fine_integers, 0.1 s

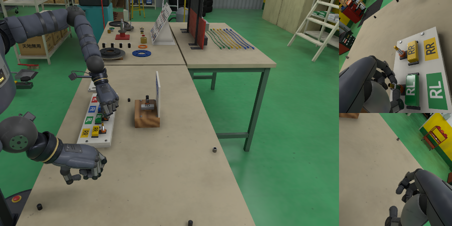R 399 -419 123, 6 1 -100, 96 26 6, 15, tips 17 26 106, 17 68 108, 7 44 74, -10 40 66, -21 39 59. L 455 5 39, 2 -4 -100, -32 94 -5, 3, tips 18 -34 106, 19 -58 108, 7 -44 66, -9 -40 59, -21 -40 53. Base. Camera 475 -926 621, 22 82 -52, 97 -24 3
39922,-41914,12299,18886,24560,702,1473,1720,2588,10617,1747,6761,10769,658,4360,7381,-978,4010,6593,-2124,3866,5921,45464,515,3901,-5150,30899,-726,257,1781,-3354,10616,1942,-5826,10757,668,-4395,6592,-946,-4016,5896,-2096,-3973,5307,0,0,0

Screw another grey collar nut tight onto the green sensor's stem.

39932,-41925,12372,18889,24564,703,1433,1716,2516,10696,1751,6748,10763,660,4333,7345,-985,4016,6575,-2097,3868,5921,45631,405,3998,-2298,31263,-875,0,1869,-4183,10210,2040,-4985,10271,668,-4394,6485,-955,-4076,5778,-2067,-3982,5205,-24,-7,-2
